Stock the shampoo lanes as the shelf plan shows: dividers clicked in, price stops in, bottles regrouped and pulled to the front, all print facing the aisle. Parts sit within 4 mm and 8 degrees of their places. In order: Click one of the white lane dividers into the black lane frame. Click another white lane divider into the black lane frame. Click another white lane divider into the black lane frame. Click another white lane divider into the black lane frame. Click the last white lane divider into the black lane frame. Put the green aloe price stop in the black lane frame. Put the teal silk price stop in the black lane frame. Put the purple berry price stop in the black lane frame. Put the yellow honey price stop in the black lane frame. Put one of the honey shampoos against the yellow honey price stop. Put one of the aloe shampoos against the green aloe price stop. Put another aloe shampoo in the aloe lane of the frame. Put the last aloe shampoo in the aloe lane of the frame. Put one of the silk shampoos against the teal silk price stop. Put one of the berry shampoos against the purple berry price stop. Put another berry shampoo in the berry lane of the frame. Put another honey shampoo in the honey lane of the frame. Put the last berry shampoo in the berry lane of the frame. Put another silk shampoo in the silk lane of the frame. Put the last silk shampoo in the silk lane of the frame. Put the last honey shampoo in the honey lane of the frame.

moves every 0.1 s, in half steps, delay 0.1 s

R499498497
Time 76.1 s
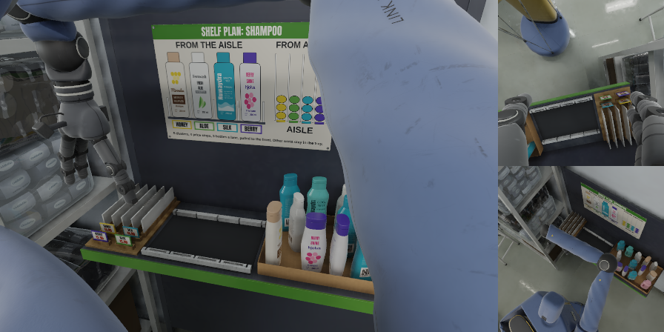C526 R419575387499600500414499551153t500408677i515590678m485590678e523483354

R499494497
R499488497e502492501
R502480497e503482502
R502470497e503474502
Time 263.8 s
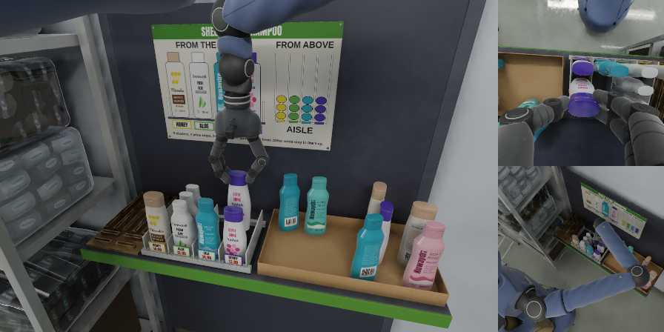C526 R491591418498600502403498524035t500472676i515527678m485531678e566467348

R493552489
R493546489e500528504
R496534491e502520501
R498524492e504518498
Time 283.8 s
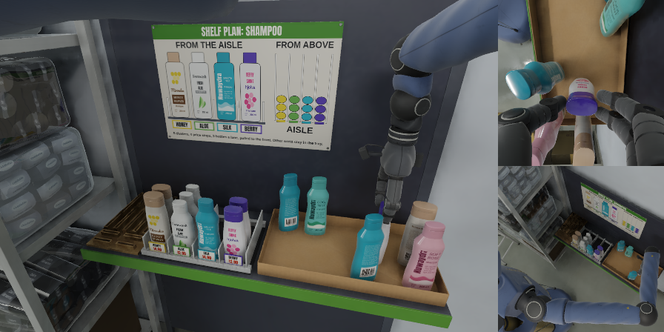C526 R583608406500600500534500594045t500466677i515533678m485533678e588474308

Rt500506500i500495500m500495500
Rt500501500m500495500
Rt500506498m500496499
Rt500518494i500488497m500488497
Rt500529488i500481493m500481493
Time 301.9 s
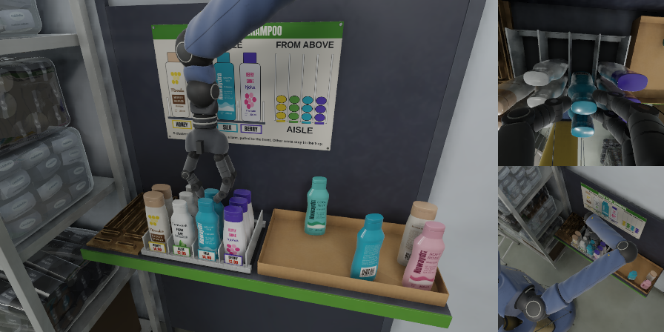C526 R471604422499599490597498475031t500473676i515528678m485526678e541460372

Ri500507500m500508500
Ri500503500m500505500
Rm500501500
Ri500498500
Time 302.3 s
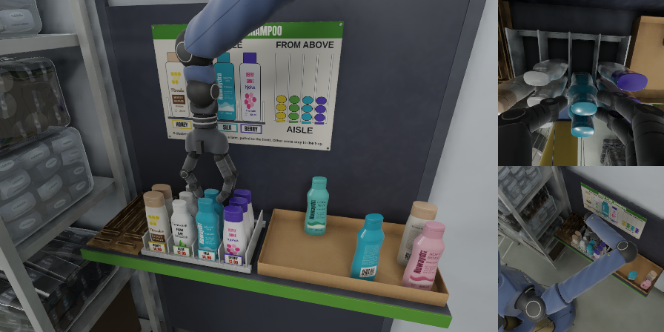C526 R471604422500599490597498475045t500466676i515533678m485534678e541460372

Rt500499501m500499500
R498496499i500499500
R498494499
R497490498
R497472498
R502456497500504500500
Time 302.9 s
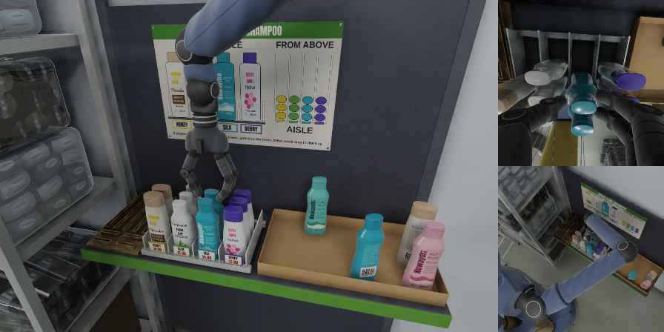C526 R471603422500599490597498475045t500466677i515533678m485533678e542460372

R524452489501520498500
R548460480501542498500
R577476471503564499500e575504429
R601492464503580499500e593518409
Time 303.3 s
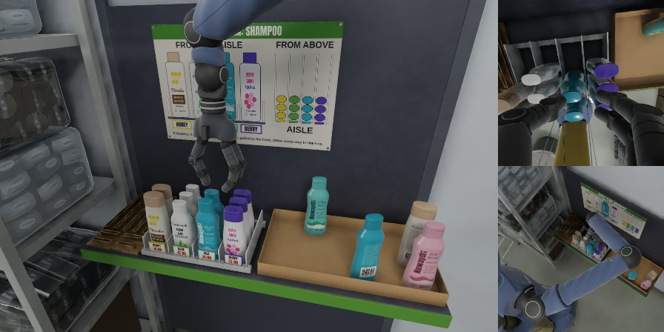C526 R478594420498600491589498454045t500465677i515533678m485533678e548456365

R609496462503588499500e592526402
R606496463502590497500e582524403
R605496465502590497500e572526404
R605498465502590497500e566528402
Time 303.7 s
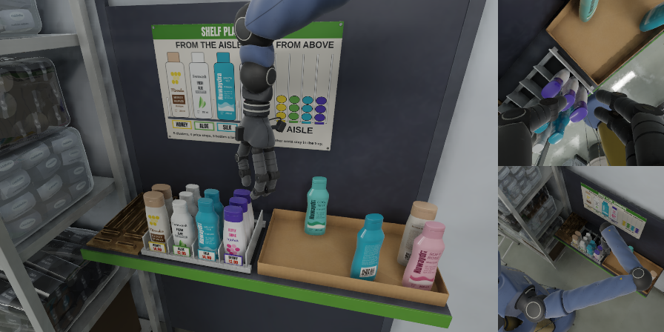C526 R503594412494600496541499409045t500465677i515533678m485533678e568459344

R606496463500590496500
R606496463500588496500
R606498463500588496500
R609498462499590494500e536518416
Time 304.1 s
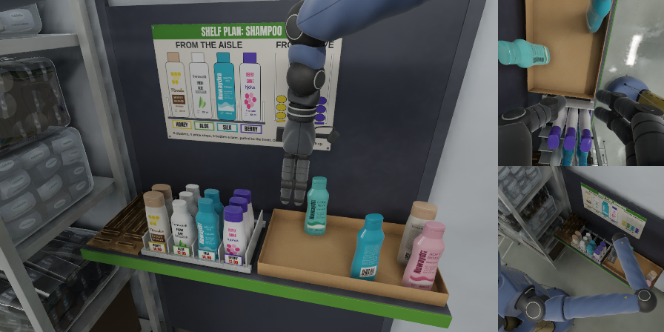C526 R527593404495600501475499403045t500465677i515533678m485533678e582465321

R608498464497590493500e530514427
R604496466499588494500e526518429
R602498465498586496500e522522436
R600500466498582496500e517520442
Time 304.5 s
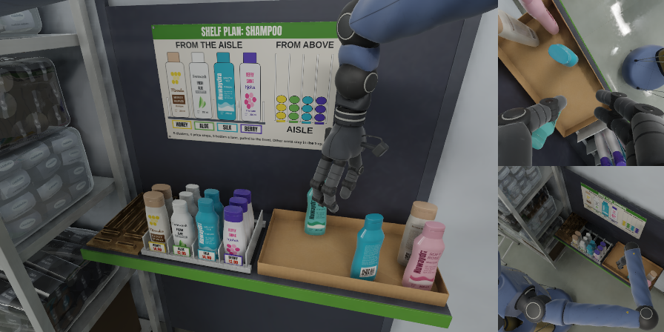C526 R551594396498600502419500441045t500466677i515533678m485533678e589468303

R581500473498568496500
R555502480498548496500
R525500490498524499500
R507498497498508499500
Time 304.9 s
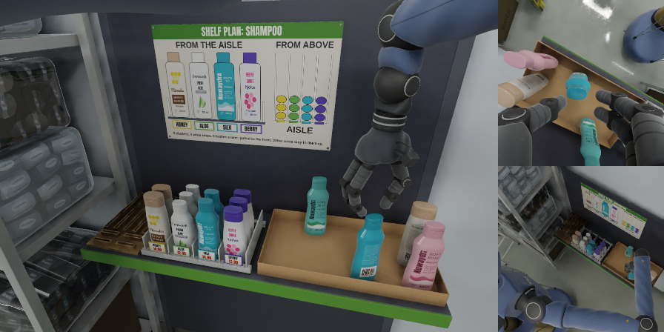C526 R567594391500600500402500482045t500466677i515533678m485533678e592472293

hold
hold
hold
R497496498
hold
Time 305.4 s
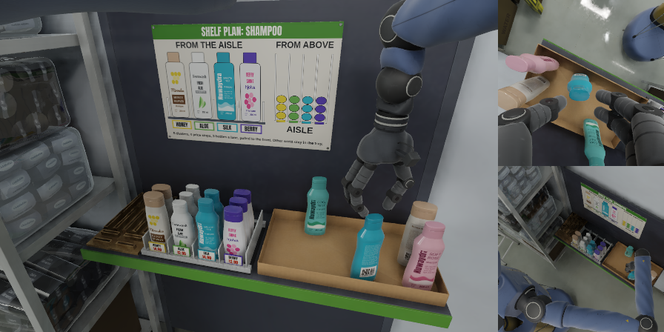C526 R568595391500600500401500484045t500466677i515533678m485533678e592472293

R495494497
hold
hold
hold
R505520496501502498500
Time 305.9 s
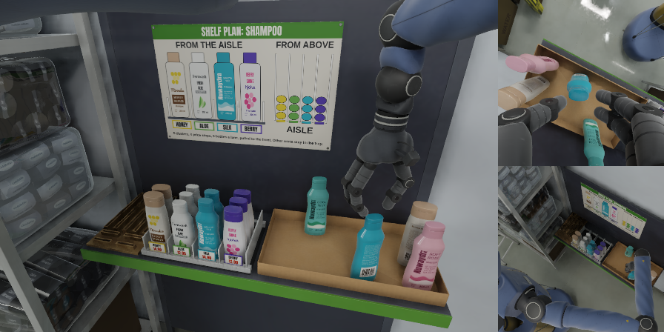C526 R567594391500600500401500484045t500466677i515533678m485533678e592472292

R510542495501506498500
R508546495
R502536497
R498518496
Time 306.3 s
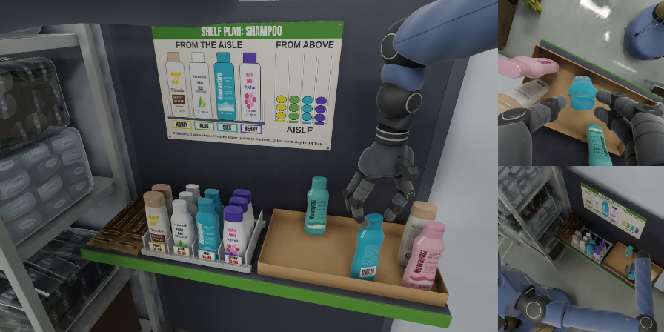C526 R570603390500600500401500486045t500466677i515533678m485533678e592475293

hold
hold
hold
Rt500505500i500496500m500496500
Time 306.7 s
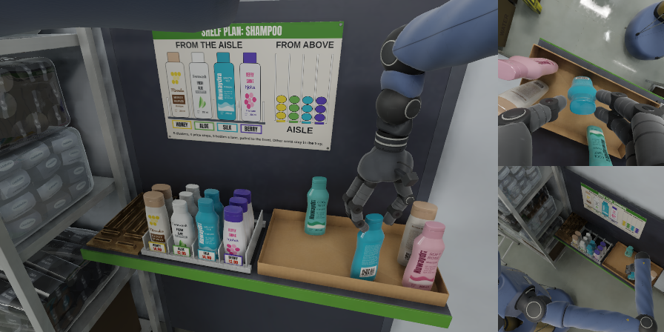C526 R569604390501600500401501486045t500466677i515533678m485533678e593476293

Rt500506500i500495500m500495500
Rt500506500i500495500m500495500
Rt500506500i500495500m500495500
Rt500506500i500495500m500495500
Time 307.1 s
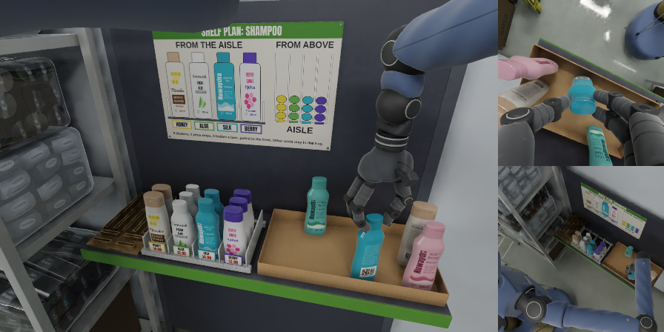C526 R570604390501600500401501486034t500472677i515528678m485528678e593476293

Rt500503500i500495500m500495500
Rt500500499i500501500m500499500
Rt500512495i500492497m500492497
Rt500524490i500484494m500484494
Rt500532486i500477491m500478491
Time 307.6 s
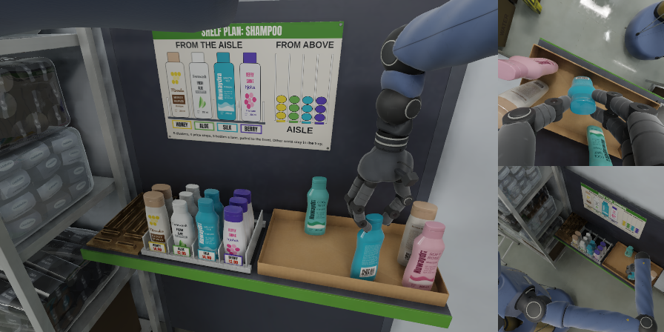C526 R569604390501600500401501486030t500474677i515526678m485525678e593476293

Rt500525490i500481494m500482494
Rt500520492i500484495m500485495
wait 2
R498470499e500490496
R498440499e501476487
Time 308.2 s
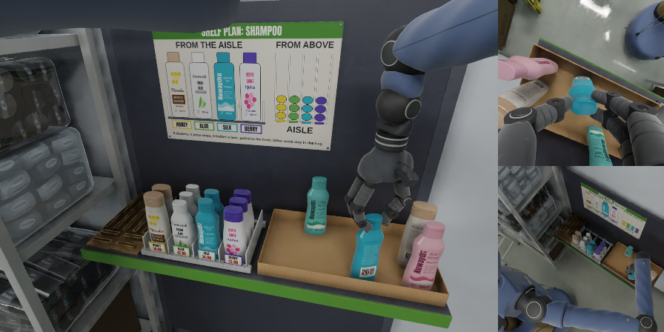C526 R569604390501600500401501486026t500477676i515525678m485525678e593476293

R496408500t500522491i500481494m500482494e501472484
R494386498t500525489i500479493m500480493e501468479
R487374501499494502500t500528488i500477492m500478492e499466487
R479376508497484501500e496460500
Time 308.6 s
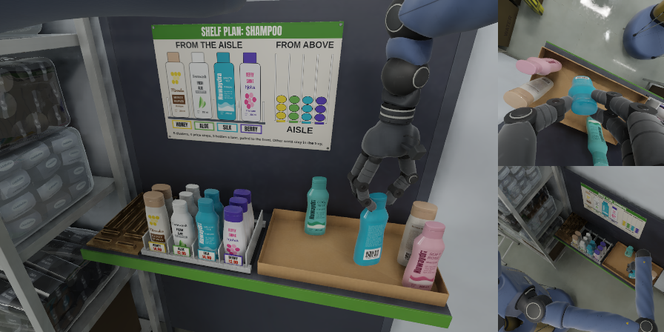C526 R569587390501600501401501486026t500477676i515525678m485525678e593470289

R458384518498468499500e488458526
R434398529498450499500e484452540
R413422540497432501500e479452560
R399446545497420501500e473460577
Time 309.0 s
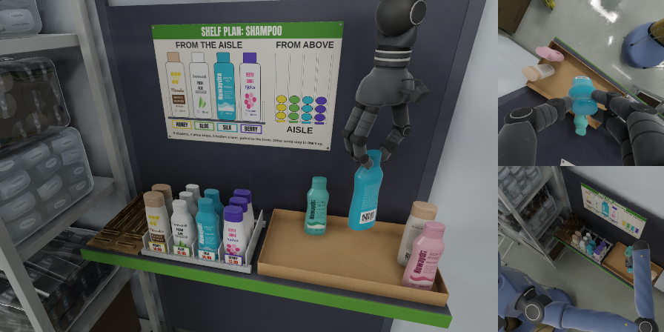C526 R561563394500600501407501464026t500477676i515525678m485525678e591461291

R389470548498412499500e469464582
R386484549500408500500e465470586
R386492549499408502500e462474587
R386494549499408502500e456474588
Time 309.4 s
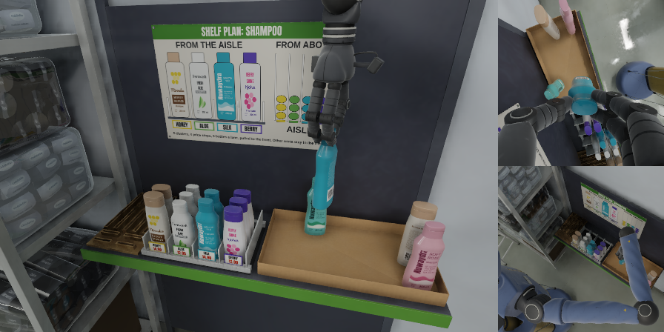C526 R538556405501600500448501415026t500477676i515525678m485525678e584451309

R386494549499408502500e451474590
R386496549502408501500e448478586
R386496549502408501500e444480585
R387496547499408502500e440480585
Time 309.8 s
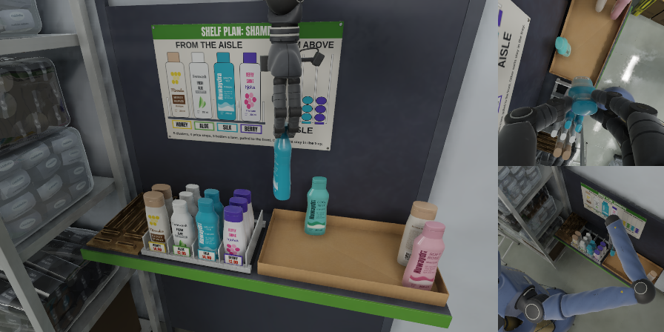C526 R514556416501600500516500401026t500477676i515525678m485525678e572445330

R386494549499408502500e432478585
R386496549501410503500e430482581
R389498548501412503500e429486576
R400506543502418501500e430492570
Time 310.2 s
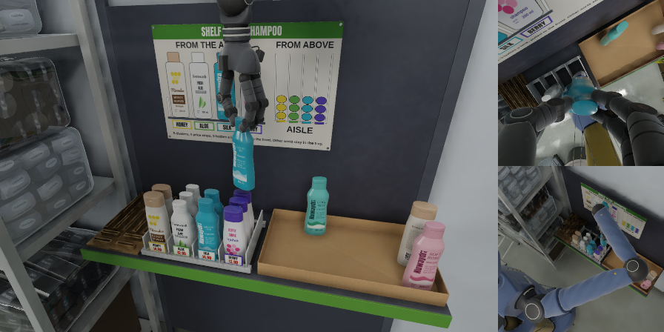C526 R489556428501600499576499435026t500477676i515525678m485525678e557439349

R427526530502440501500e449508555
R460550515502468501500e475530539
R486580503502488501500e497552527
R498598499e500564526
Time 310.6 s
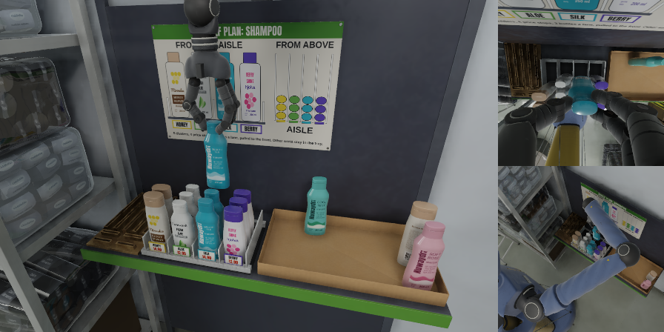C526 R473562435501600500597499475026t500477676i515525678m485525678e544439362

R501588498502500501500e504560519
R498564499e503544514
R498530496
R496504495
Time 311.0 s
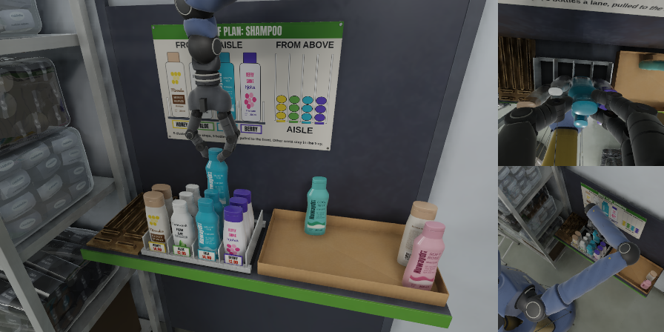C526 R473582436500600500597500477026t500477676i515525678m485525678e544450367

Rt500527488i500476491m500477491
hold
hold
hold
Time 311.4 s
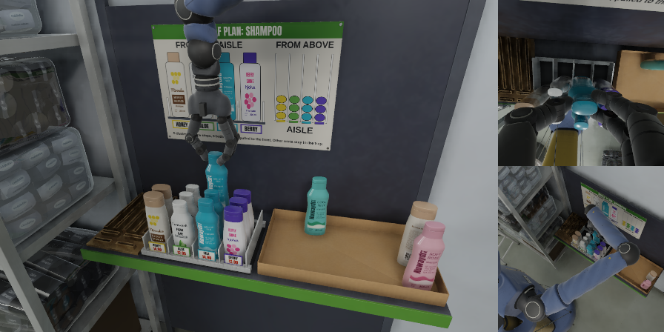C526 R473583435500600500597500476026t500477676i515525678m485524678e544451367

R498498499
R498498499
hold
hold
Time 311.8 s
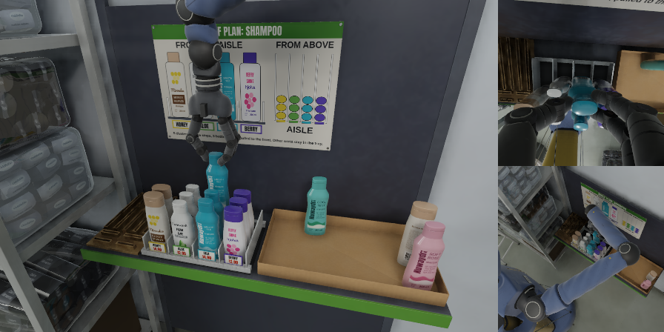C526 R474583435500600500597500476026t500477676i515525678m485524678e544451367

R497512498498502499500
R498530499498506496500
R498544496
R495550492
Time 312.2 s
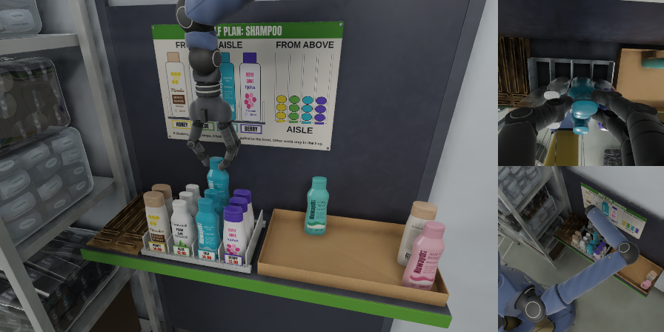C526 R474588435502600499596498474026t500477676i515525678m485524678e543454369

R494552487
R496546488
R496536491
R497524493
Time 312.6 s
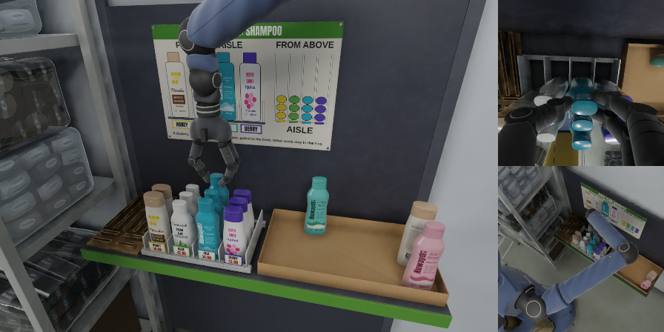C526 R473600433502600499596498474026t500477676i515525678m485524678e543461371

R496516495e497514505
R497512498e498508503
R497504498
R497500498
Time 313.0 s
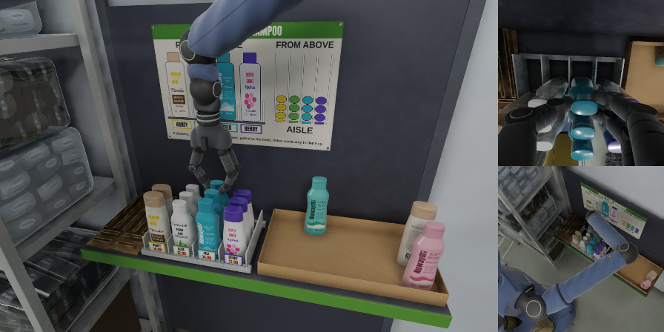C526 R473604433502600499596498474026t500477676i515525678m485524678e543464372

R498496499
hold
Rt500520492i500482494m500482494
R497496498t500507498i500494498m500494498
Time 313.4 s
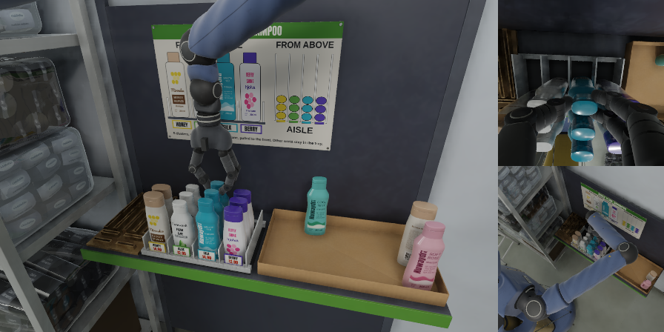C526 R473604433502600499596498474026t500477676i515525678m485524678e543464372

Rt500499500i500501500m500501500
Rt500498500i500502500m500502500
Rt500497500i500503500m500503500
Rt500496500i500504500m500504500
Rt500490500i500509500m500509500
